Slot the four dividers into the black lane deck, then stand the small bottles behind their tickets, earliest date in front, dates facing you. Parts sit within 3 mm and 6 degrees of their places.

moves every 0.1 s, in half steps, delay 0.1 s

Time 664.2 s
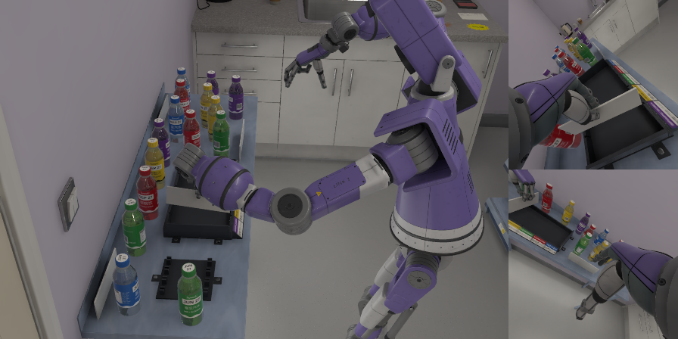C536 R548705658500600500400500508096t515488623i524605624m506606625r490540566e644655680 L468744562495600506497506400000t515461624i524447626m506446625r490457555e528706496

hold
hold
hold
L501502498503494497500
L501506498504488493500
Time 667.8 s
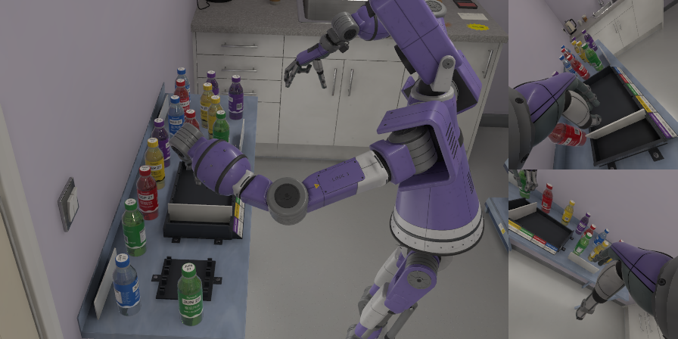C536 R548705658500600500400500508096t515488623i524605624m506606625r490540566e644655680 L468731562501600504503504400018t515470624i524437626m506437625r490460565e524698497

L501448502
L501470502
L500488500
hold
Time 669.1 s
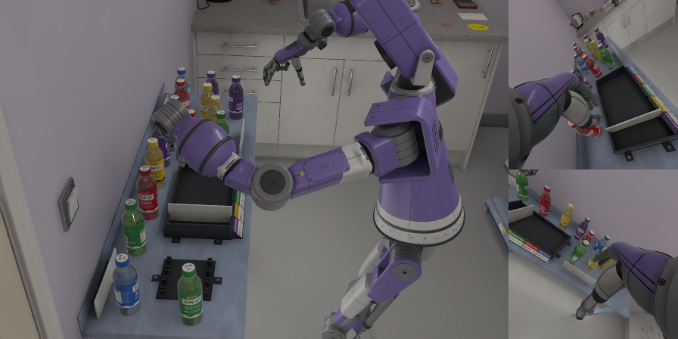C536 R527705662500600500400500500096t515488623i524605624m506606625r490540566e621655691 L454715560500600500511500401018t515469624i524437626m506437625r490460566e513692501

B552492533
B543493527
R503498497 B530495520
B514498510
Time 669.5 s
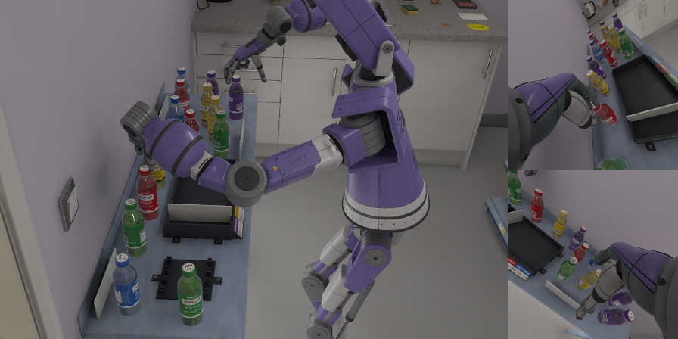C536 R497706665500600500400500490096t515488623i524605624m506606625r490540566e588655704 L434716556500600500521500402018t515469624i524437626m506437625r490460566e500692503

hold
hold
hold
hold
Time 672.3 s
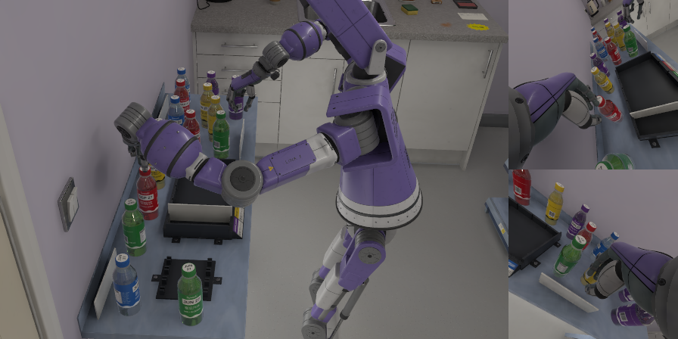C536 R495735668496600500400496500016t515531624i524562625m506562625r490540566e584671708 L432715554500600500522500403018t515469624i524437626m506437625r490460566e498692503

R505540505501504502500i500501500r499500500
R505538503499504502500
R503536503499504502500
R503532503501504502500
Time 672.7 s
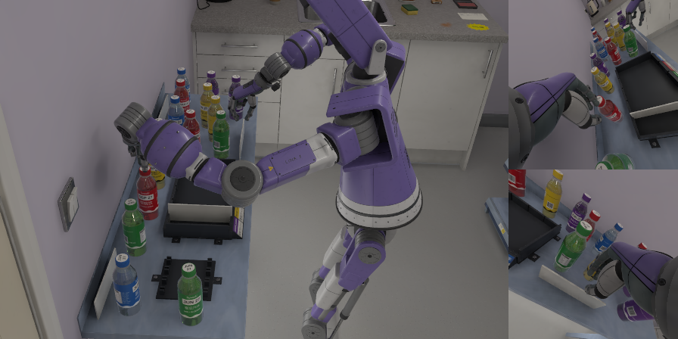C536 R496744669494600500400494503018t515530624i524563625m506563625r490540566e584674708 L432715554500600500522500403018t515469624i524437626m506437625r490460566e498692503

R503524503
R502516501
R501512502500502500500
R501510502
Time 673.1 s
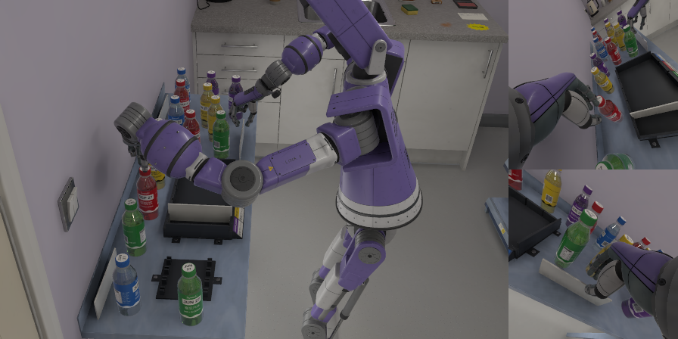C536 R497749669493600500400493505018t515530624i524564625m506563625r490540566e583676708 L432715554500600500522500403018t515469624i524437626m506437625r490460566e498692503

R500506500
R500502500501500502500
hold
hold
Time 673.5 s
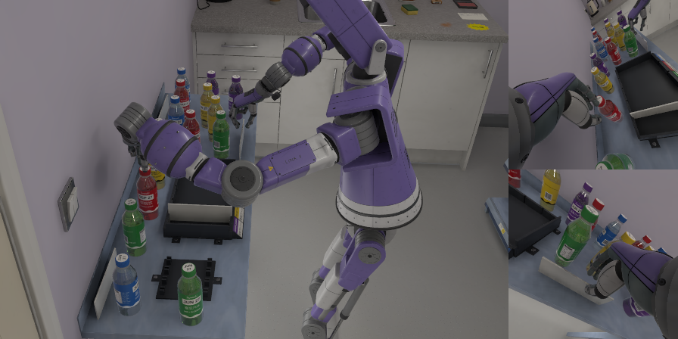C536 R497751669493600501400493506018t515530624i524564625m506563625r490540566e583676708 L432715554500600500522500403018t515469624i524437626m506437625r490460566e498692503

hold
R498508501
R496518501
R498524501
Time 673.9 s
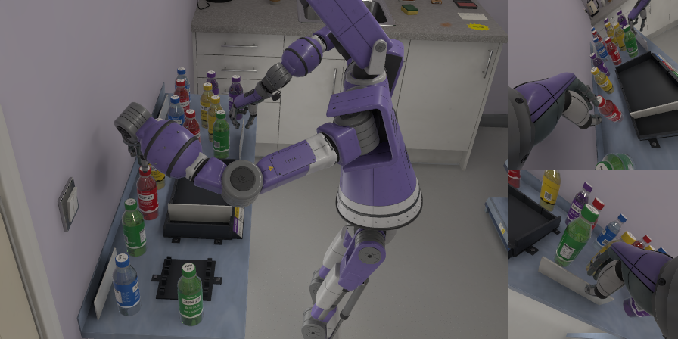C536 R497752670493600500400493506018t515530624i524564625m506563625r490540566e582676708 L432715554500600500522500403018t515469624i524437626m506437625r490460566e498692503

R500524500500498500500t500503500i500498500m500497500
R500522500t500505500i500495500m500495500
R500514500500500500500t500505500m500495500
R500508500t500505500i500495500m500494500
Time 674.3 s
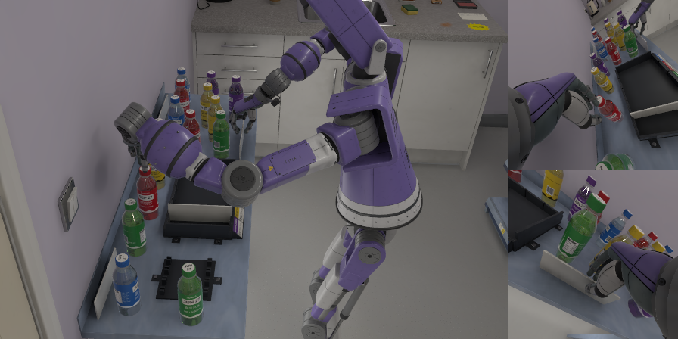C536 R497757669493600500400493505014t515532624i524562625m506561626r490540566e580678707 L432715554500600500522500403018t515469624i524437626m506437625r490460566e498692503

Rt500505500i500495500m500495500
Rt500505500i500495500m500494500
R500502500t500505500i500495500m500495500
Rt500500499i500495500m500499500
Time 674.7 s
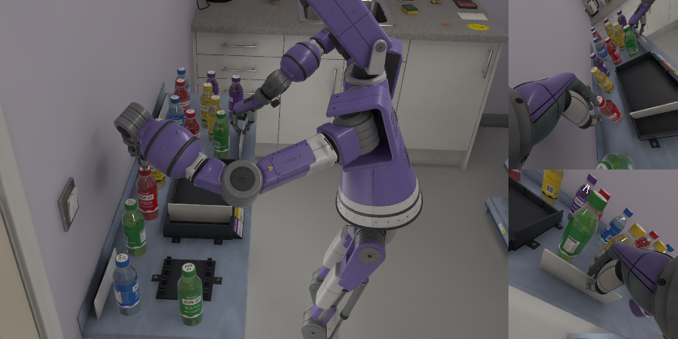C536 R497758669493600500400493505002t515538625i524555626m506554626r490540566e580678707 L432715554500600500522500403018t515469624i524437626m506437625r490460566e498692503

R500500500t500506498i499498499m500497498
R500494500t501511496i499497498m500495497r500500497
R500482500500498500500t501515495i498496497m500494496
R500456500500490500500
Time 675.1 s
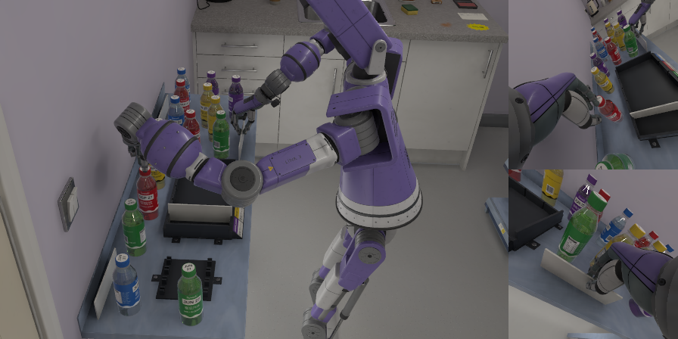C536 R497757669493600500400493505000t515539624i524554625m506553626r490540565e580678707 L432715554500600500522500403018t515469624i524437626m506437625r490460566e498692503

R499432498500482500500i499494498m499494497r500500497
R498408492500472500500
R494388485500462500500r500500497
R486380471500454500500
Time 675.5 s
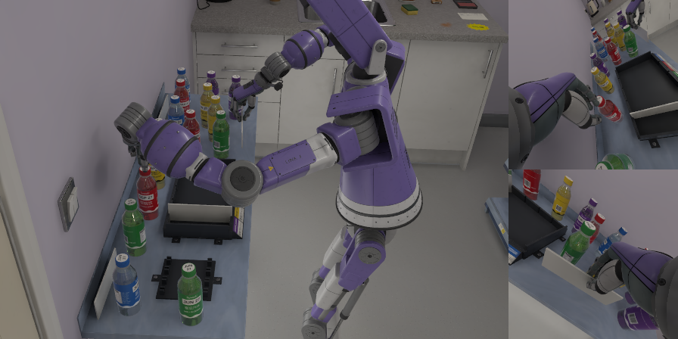C536 R496743669493600500401493492000t515539624i524554625m506553625r490540561e586674708 L432715554500600500522500403018t515469624i524437626m506437625r490460566e498692503

R480386456502452499500m500493497r500501497
R471396439502452499500
R465414424499452498500
R459440409500450500500r500501498
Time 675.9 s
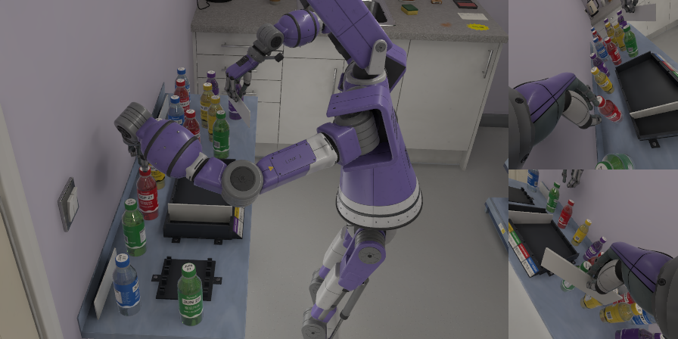C536 R492716658493600498411493454000t515539624i524554625m507553626r490541558e582668707 L432715554500600500522500403018t515469624i524437626m506437625r490460566e498692503

R456464396500450500500e401460471
R452492389500452500500e392470460
R451512387501452502500r500501499e388488453
R453536393500452500500e391512448
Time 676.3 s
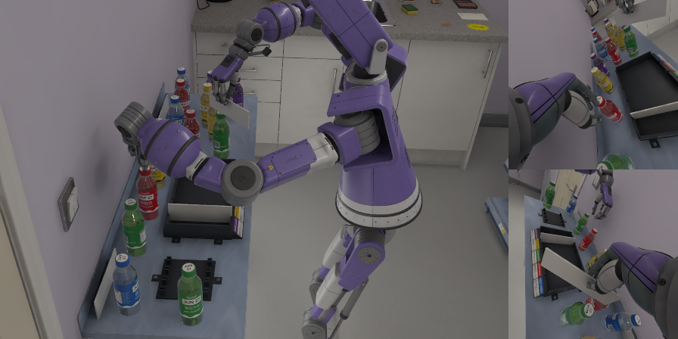C536 R482711635495600497434494425000t515539624i524554625m507553626r490542556e561659701 L432715554500600500522500403018t515469624i524437626m506437625r490460566e498692503

R456552396500452500500e395530441
R457566402499452502500e402546435
R460584405499452502500e406562428
R461584415501454502500e418568425
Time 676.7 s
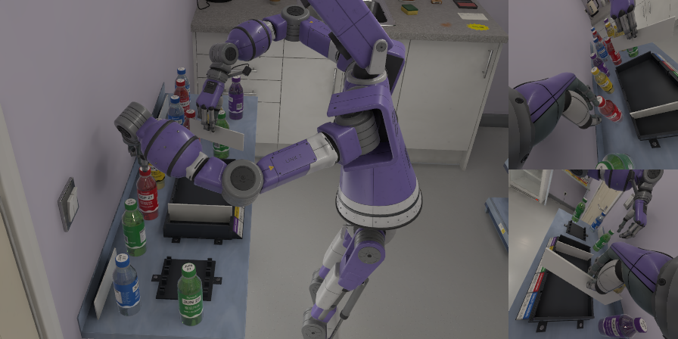C536 R474721614496600495462494408000t515539624i524554625m507553626r490543556e538665688 L432715554500600500522500403018t515469624i524437626m506437625r490460566e498692503

R465578422501458502500e431566419
R475572438501468502500e450558429
R482558455499478504500e469544446
R490542480501488502500
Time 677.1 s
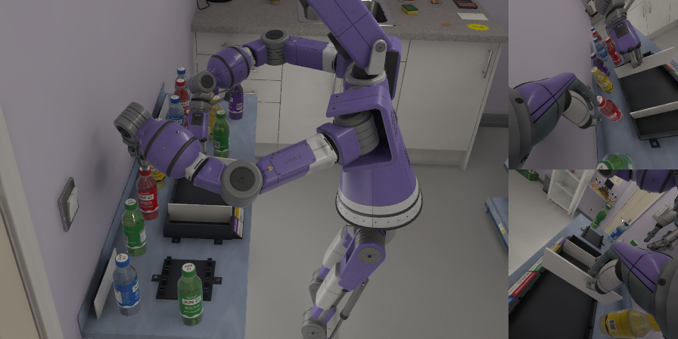C536 R466739596497600494494494400000t515539624i524554625m507553626r490543556e523679670 L432715554500600500522500403018t515469624i524437626m506437625r490460566e498692503

R497524495
R500508500
hold
Rt502513496
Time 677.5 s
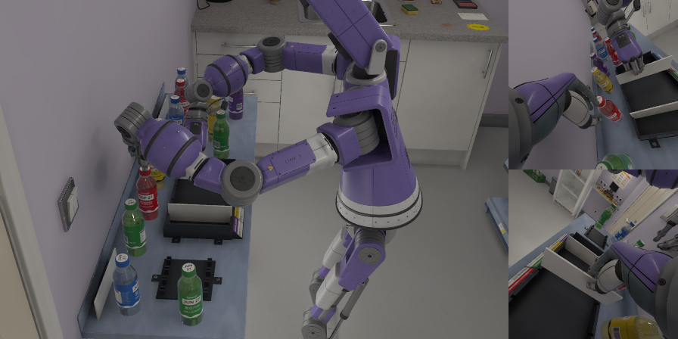C536 R465744594497600494497494400000t515539624i524554625m507553626r490543556e521683666 L432715554500600500522500403018t515469624i524437626m506437625r490460566e498692503

hold
hold
R500504500497496503500
R499508498495492503500
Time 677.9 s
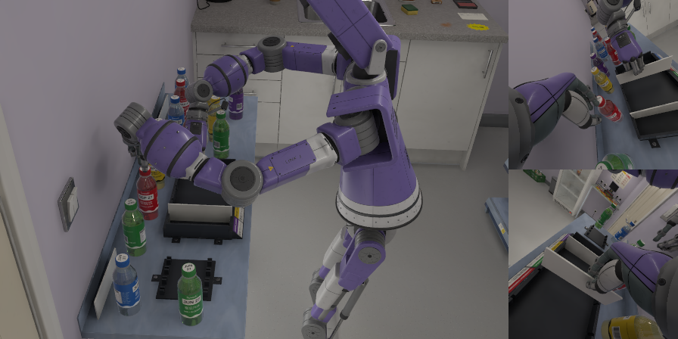C536 R465744594496600494498494400000t516539624i524554625m507553626r490543556e521683666 L432715554500600500522500403018t515469624i524437626m506437625r490460566e498692503

R499514498
R500518500
R500520500
R500520500
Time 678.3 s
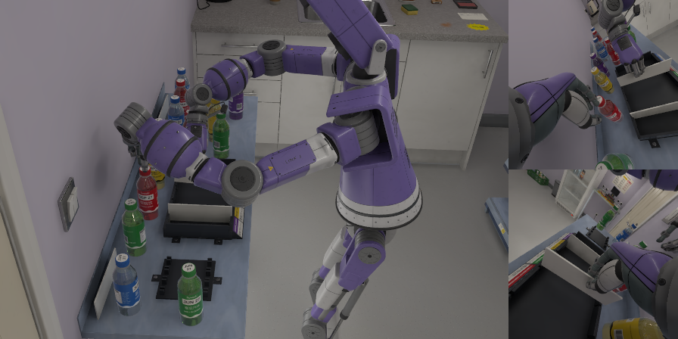C536 R465747594496600492501492400000t516539624i524554625m507553626r490543556e521686666 L432715554500600500522500403018t515469624i524437626m506437625r490460566e498692503

R504514499
R506510500
R502512501499500498500
R498516501501500496500
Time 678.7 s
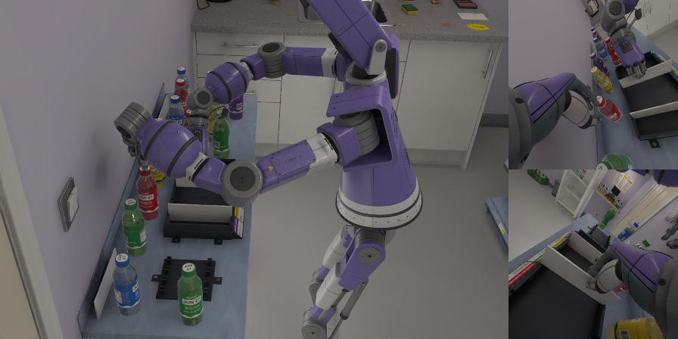C536 R466750594496600492501492400000t516539624i524554625m507553626r490543556e521688666 L432715554500600500522500403018t515469624i524437626m506437625r490460566e498692503

R496520499500500494500
R496522499500498494500
R496522499
R496520501499500498500
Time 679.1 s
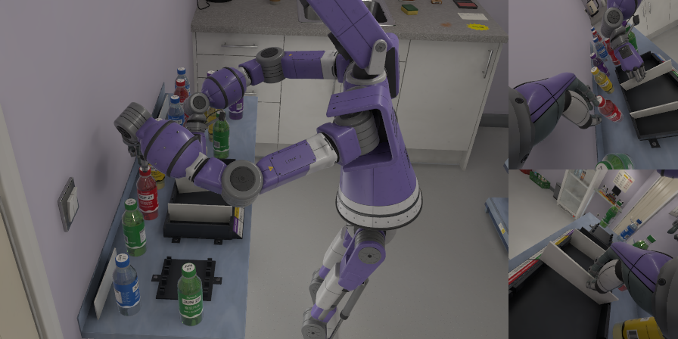C536 R465754594500600492501492400000t516540624i524554625m507553626r490543556e520691663 L432715554500600500522500403018t515469624i524437626m506437625r490460566e498692503

R499520502
hold
R501506502
hold
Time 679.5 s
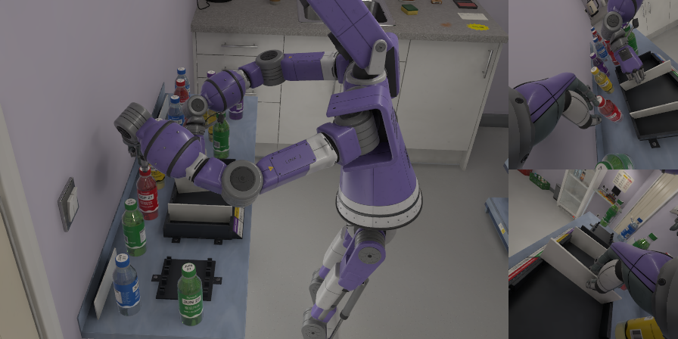C536 R465756594501600491501491400000t516540624i524554625m507553626r490543556e520693661 L432715554500600500522500403018t515469624i524437626m506437625r490460566e498692503

hold
hold
R500498500
R500488500e499484502
R500474500
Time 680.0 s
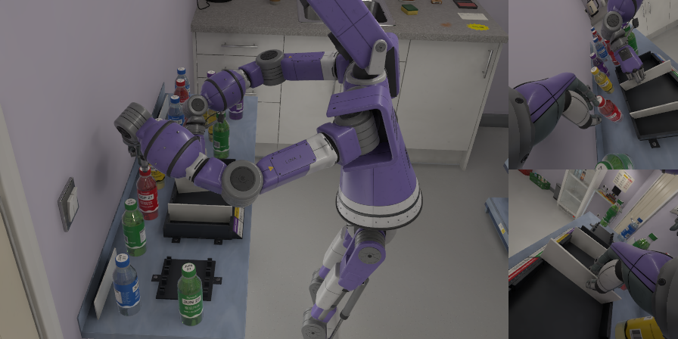C536 R465756594501600491501491400000t516540624i524554625m507553626r490543556e520693662 L432715554500600500522500403018t515469624i524437626m506437625r490460566e498692503

R500462500
R502460499
R501462502
R500468500
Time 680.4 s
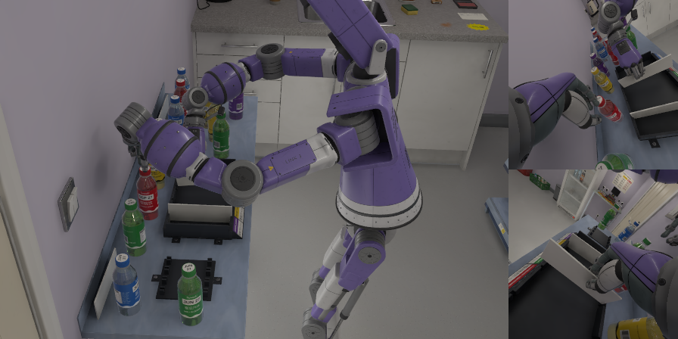C536 R465748594501600492501492400000t516540624i524554625m507553626r490543556e520688663 L432715554500600500522500403018t515469624i524437626m506437625r490460566e498692503

R500480500
R500488500
hold
hold
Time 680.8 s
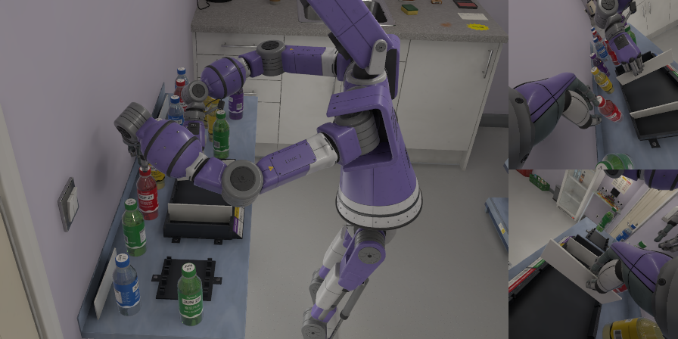C536 R465744594501600492501492400000t516540624i524554625m507553626r490543556e520686664 L432715554500600500522500403018t515469624i524437626m506437625r490460566e498692503

Rt500512495m499493496
hold
hold
R500504500501500504500
R500506500501500510500
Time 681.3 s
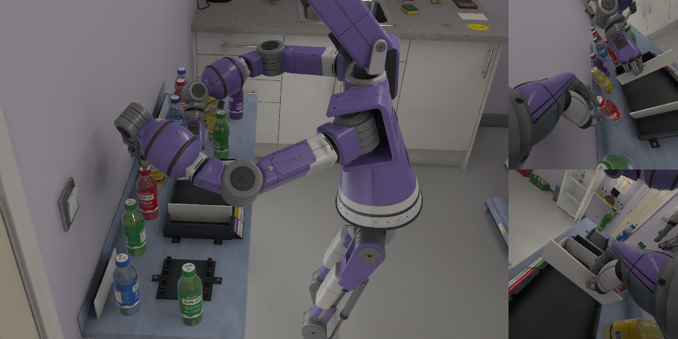C536 R465744594501600492501492400000t516539624i524554625m507553625r490543556e520686664 L432715554500600500522500403018t515469624i524437626m506437625r490460566e498692503

R502508501501498518500
R502510501502498522500e513494524
R502508501501498520500e510492520
R500504500500498515500
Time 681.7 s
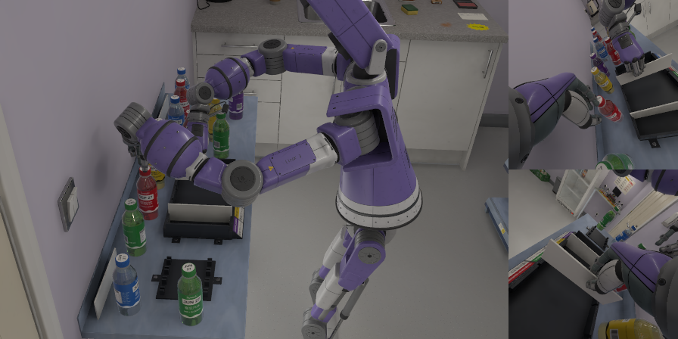C536 R465746594491599492502492400000t516539624i524554625m507553625r490543556e522685668 L432715554500600500522500403018t515469624i524437626m506437625r490460566e498692503

R500504500500498506500
hold
hold
hold
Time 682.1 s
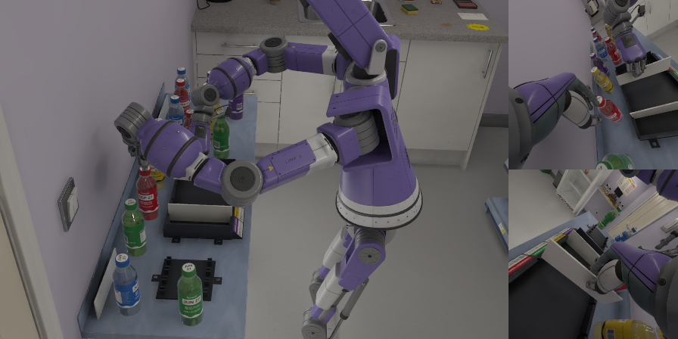C536 R465747594482598492504493400000t516539624i524554625m507553625r490543556e523685669 L432715554500600500522500403018t515469624i524437626m506437625r490460566e498692503

hold
R500508500
R500516500499498498500
R500522500
R501520498
R504514499
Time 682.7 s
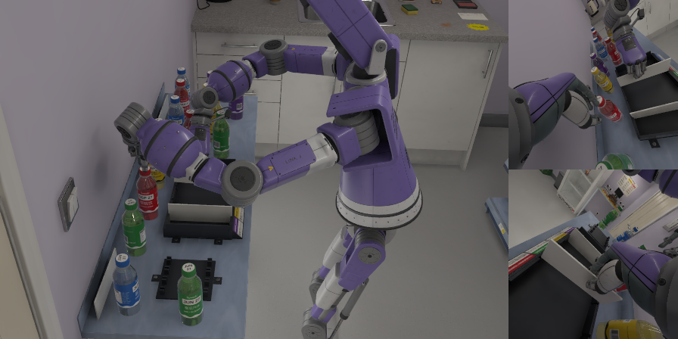C536 R465750595483598492505493400000t516539624i524554625m507553625r490543556e523687669 L432715554500600500522500403018t515469624i524437626m506437625r490460566e498692503

R506512500
R504512499501500498500t499512496m499494497
R500514500501500496500
R496518499500500494500
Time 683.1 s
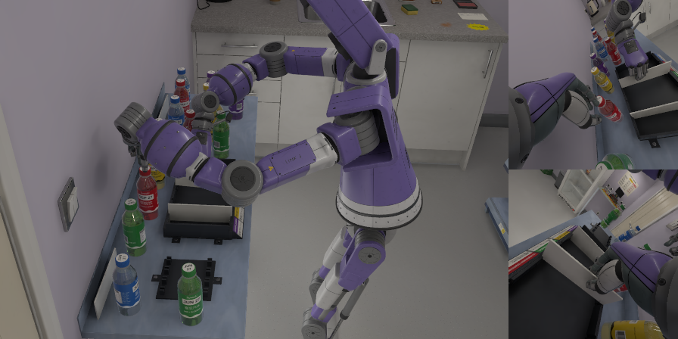C536 R465753594484598492505493400000t516539624i524554625m506553625r490543556e523689668 L432715554500600500522500403018t515469624i524437626m506437625r490460566e498692503

R496524499498500494500
R496524501499500496500
R498520501501500496500
R498510501
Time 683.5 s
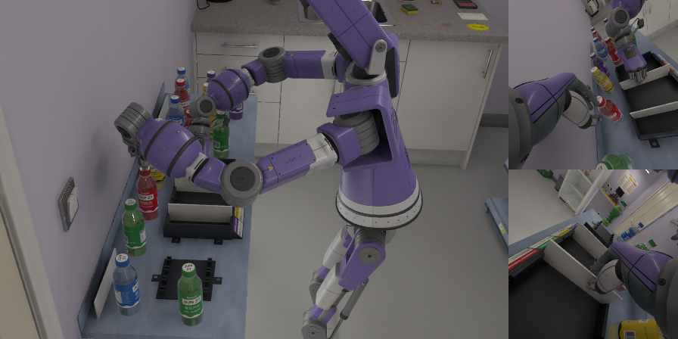C536 R465757594488599492505492400000t515539624i524554625m506553625r490543556e522693666 L432715554500600500522500403018t515469624i524437626m506437625r490460566e498692503

R498502501500500500500
R500500500
hold
hold
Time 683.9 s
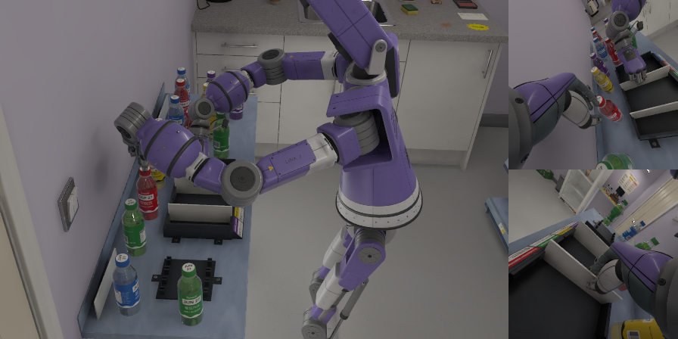C536 R465759594489599492505493400000t515539624i524554625m506553625r490543556e522693665 L432715554500600500522500403018t515469624i524437626m506437625r490460566e498692503

hold
R500498500t500506498i499497499m500497499
Rt499500500i500499500m500499500
R500496500t500499500i500501500m500501500
R500496500t500499500i500502500m500502500
R500490500t500498500i500503500m500503500
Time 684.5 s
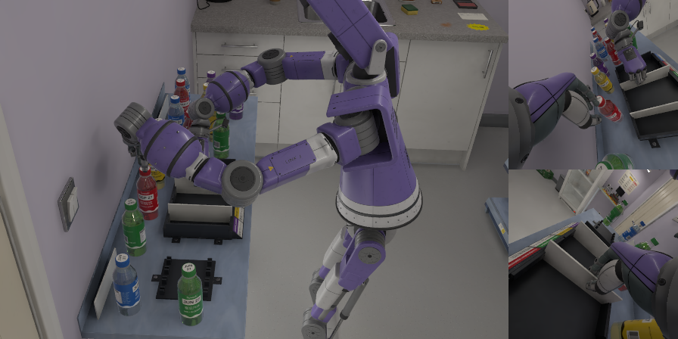C536 R465758594489599492505493400002t515537625i524555626m506554626r490543556e522693665 L432715554500600500522500403018t515469624i524437626m506437625r490460566e498692503

R500484500500502500500t500498500i500503500m500503500e499484504
R502466506500510500500t500493500i500507500m500508500r500499504e502468516
R506450513501518498500t500495500r500498506e508456531 L501500498t500498500i500503500m500502500
R512436530501530498500t500496500r501497507e521442548 L504500491501494502500t500496499i500503499m500501500
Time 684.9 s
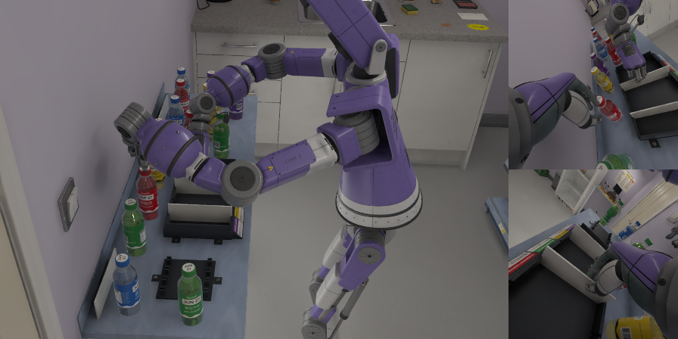C536 R465754595489599493501493400008t515535625i524559626m506558626r490543556e522689667 L432715554500600500522500403018t515469624i524437626m506437625r490460566e498692503

R521432548501542496500r500499505e536428565 L506502476503488503500t500492498i499505499m500503499r500500498
R528430567501550496500r500500504 L509502450506476509500t500499500i500501500m501500500r500500501
R537440583500554494500 L511510427509464510500t500497499i500502499m500502499r500500499
R539438591500556494500r500500502 L507510403512452515500t501494498i500504499m500503499r500500498
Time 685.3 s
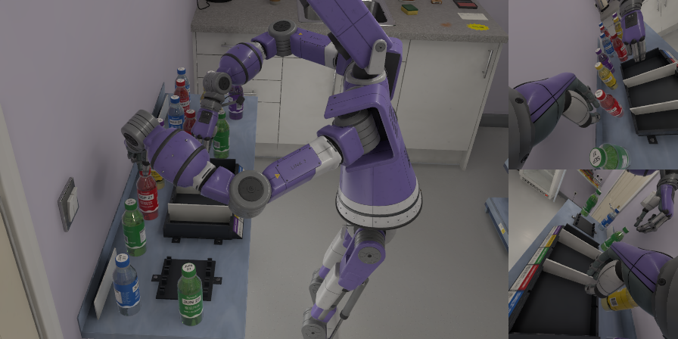C536 R470739608490599498467495406017t515531625i524563626m506563626r490540564e529675680 L434716547495600503535504407010t515464624i523440625m506439625r490460566e502695496

R539442593500556494500e582430559 L500516392511444520500t500502501i500499501m500501501r500500501
R539444593500554494500e584440550 L484522394510444520500i500497501r500500501
R537444594498554492500e589456547 L470528402508444521500t499506502
R538450595498556492500 L459546418504442522500i500499500m500499500
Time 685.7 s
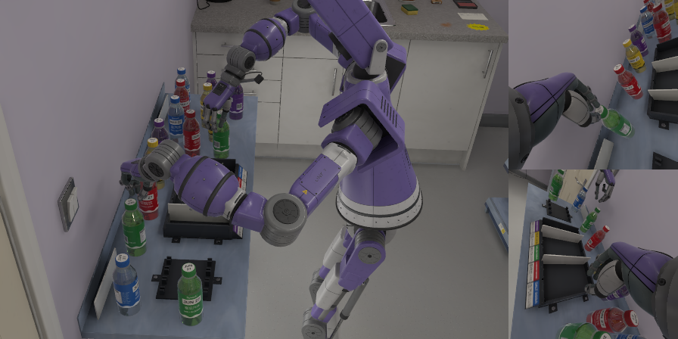C536 R479726628493600501431496427017t515531625i524563626m506563626r490540566e547659694 L431720524479598506568519429011t515465624i523440626m506440625r490460566e520696477

R536452598500556494500 L455560431500442523500
R539458601498556494500 L457582447498444523500
R538466597498552494500 L461588463495446522500
R535472592498548494500 L466590472495450520500
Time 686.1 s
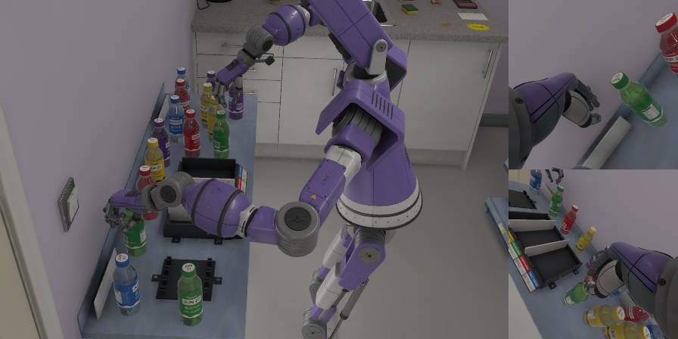C536 R486717647496600501410497457017t515531625i524563626m506563626r490540566e568657703 L423732511465593496586531459013t515467624i523439626m506439625r490460566e528699472

R529476579498542494500e559510513 L467582478494456518500
R521484556499530496500 L477562483495466512500
R513492534501518496500 L487536491496480507500
R507496517 L493516496497490503500
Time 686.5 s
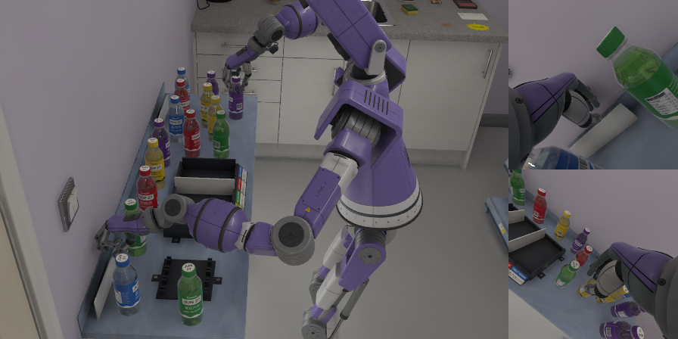C536 R493711664499600499401499487017t515531625i524563626m506563626r490540566e581661706 L416748505457588480590541487013t515467624i523440626m506439625r490460566e528715480

L498510501498496501500
hold
R500500500500500500500
R500500500
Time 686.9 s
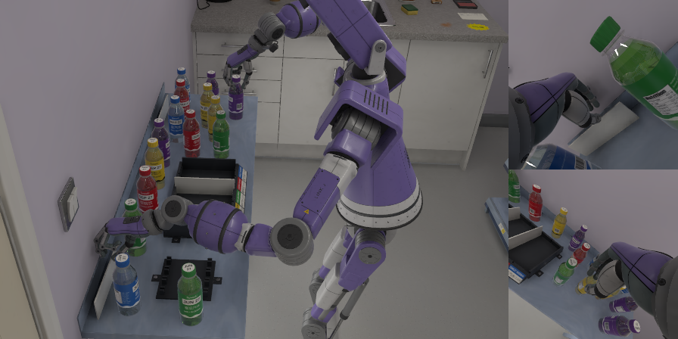C536 R493711665500600500401500489017t515531625i524563626m506563626r490540566e582661706 L416750504457587478590542489013t515467624i523440626m506439625r490460566e528717482

hold
hold
L498510501
L500518500
L500524500
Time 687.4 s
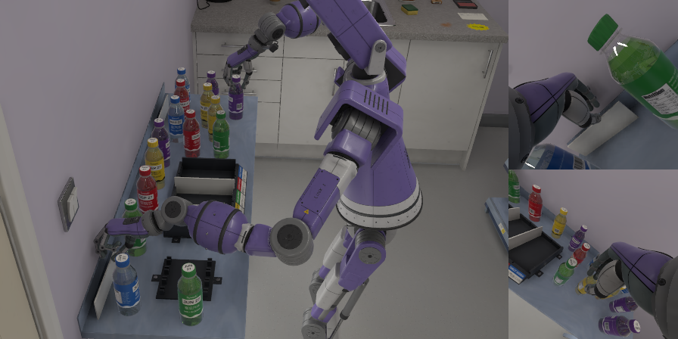C536 R493711665500600500401500489017t515531625i524563626m506563626r490540566e582661706 L415751505457587478590542489013t515467624i523440626m506439625r490460566e527718483

L500526500t500497500i500503500m500503500
L500522500t500494500i500505500m500505500
L500514500i500506500m500505500
L500508500t500495500i500506500m500505500
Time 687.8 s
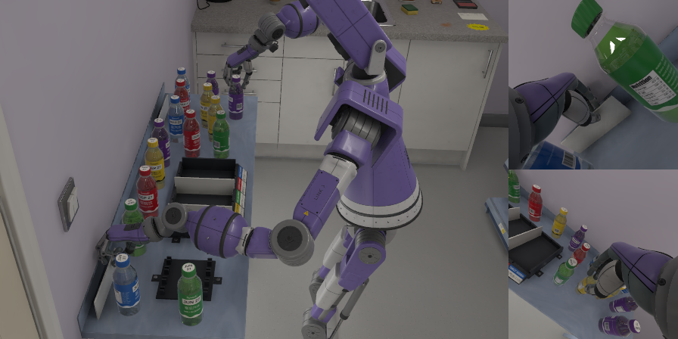C536 R493711665500600500401500489017t515531625i524563626m506563626r490540566e582661706 L415756505457587478590542489008t515465625i523442626m506441625r490460566e528720484

L500504500t500499500i500506500m500503500
L500504500t501496499i500502499m500502499
Lt501491496i499504497m500504497r500499498
Lt502486495i498505497m500505497r500500497
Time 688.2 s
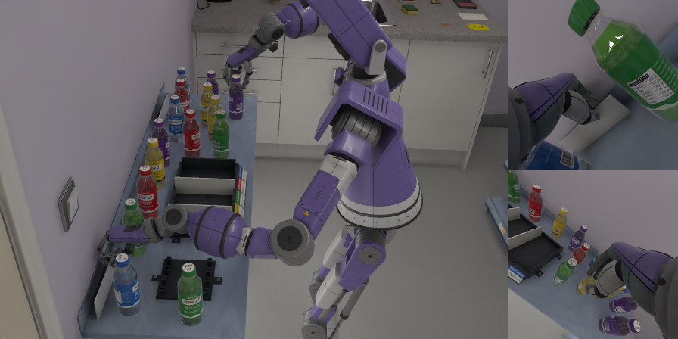C536 R493711665500600500401500489017t515531625i524563626m506563626r490540566e582661706 L415757505457587478590542489002t515462625i524446627m506444626r490460566e528720485

L500500500i498506497
L500494500t502489496m499506497r500500497
L500482500i499507497r500500497
L500460500
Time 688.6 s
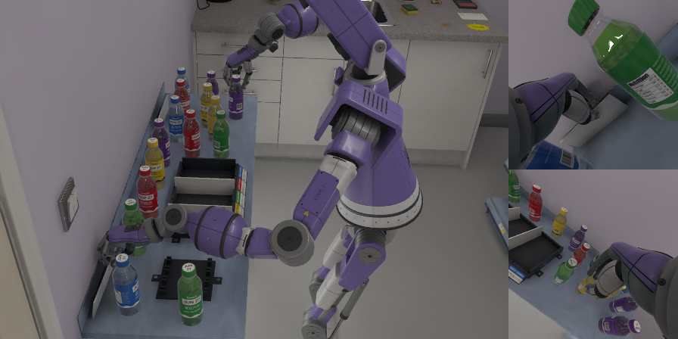C536 R493711665500600500401500489017t515531625i524563626m506563626r490540566e582661706 L415756505457587478590542489000t515460624i523446625m506445625r490460562e528720485

L500438500i499506498m500505498r500500497
L500412500
L500392500
L500386500r500499498e482448480
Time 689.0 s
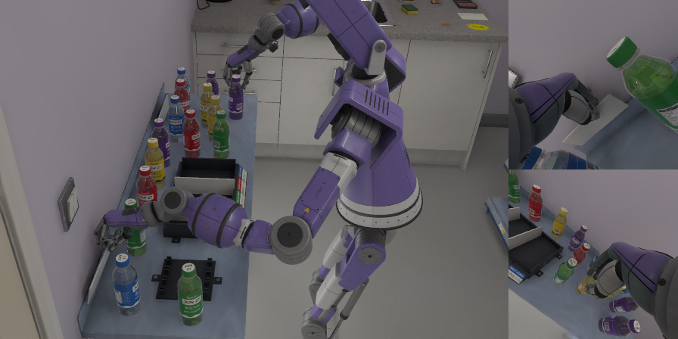C536 R493711665500600500401500489017t515531625i524563626m506563626r490540566e582661706 L415741504457587477590542489000t515460624i524446625m507445625r490459559e527715481

L502382501500502500500
L519398507499508498500
L539422514498516494500r500499499
L564446524498528492500
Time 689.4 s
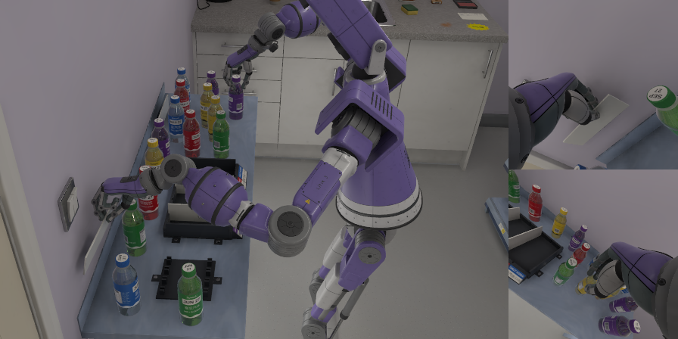C536 R493711665500600500401500489017t515531625i524563626m506563626r490540566e582661706 L417720505457587478590541487000t515460624i524446625m507445625r490459557e524705477

L586472535500538492500
L601490545497546490500r500499499
L605502551497548488500
L605510559494548487500e558358468
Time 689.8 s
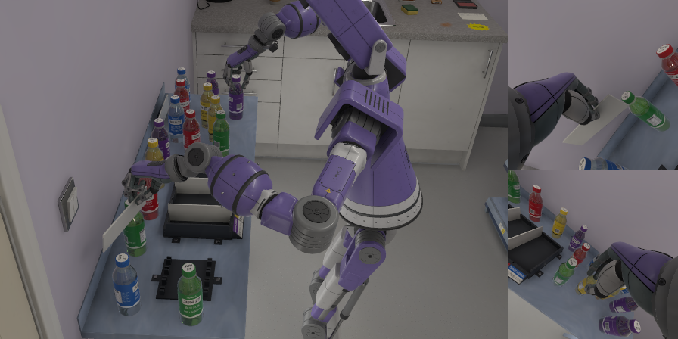C536 R493711665500600500401500489017t515531625i524563626m506563626r490540566e582661706 L437712514457590489584535459000t515460624i524446625m507445625r490457556e535689466

L602516566494550487500e541372491
L595524568495550489500
L589532571495548489500
L581532578493548489500
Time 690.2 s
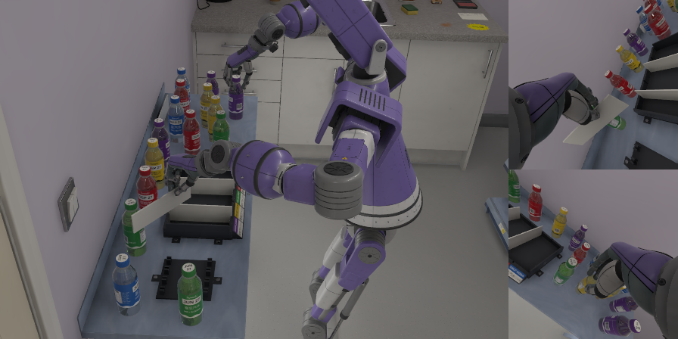C536 R493711665500600500401500489017t515531625i524563626m506563626r490540566e582661706 L459716529463593499566526430000t515460624i524446625m507445625r490457556e545664462

L575534586492550492500
L557534582492544494500
L543530575492536494500e463672516
L534528574493534496500e455650539
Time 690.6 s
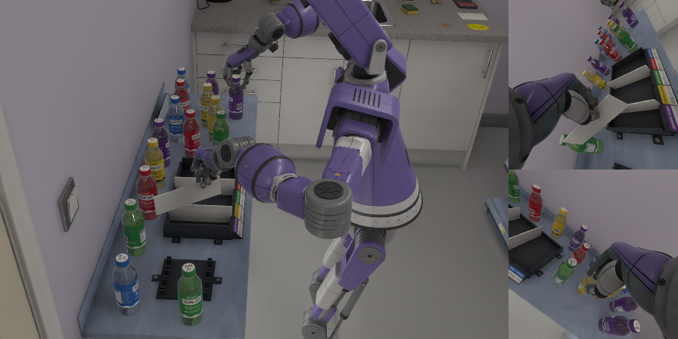C536 R493711665500600500401500489017t515531625i524563626m506563626r490540566e582661706 L473723547469595504541517410000t515460624i524446625m507445625r490457556e541676462

L529528592491542498500e435630565
L525538603489546497500
L514542598489542499500
L505548579491532498500
